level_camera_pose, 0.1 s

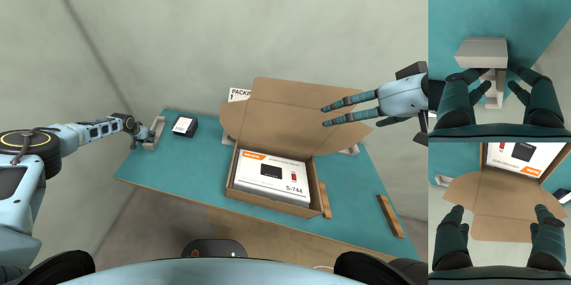R 347 232 270, 0 86 50, -100 0 0, 112, tips 19 -66 131, 19 66 131, -19 65 131, -19 -66 131. L -366 611 513, 3 93 37, -100 1 8, 29, tips 18 23 131, 19 -22 131, -19 -23 131, -19 23 131. Base. Head 0 51. Camera 645, 0 78 62, 100 0 0
R587558318500586550400500500112t500500500i500500500m500500500r500500500 L409653378503593537400501508029t500500500i500500500m500500500r500500500 B500500500 E500500

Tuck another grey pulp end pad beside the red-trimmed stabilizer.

Rt500503500i500497500m500498500r500503500 L408653378503593537400500508028t500498500i500502500m500502500r500498500
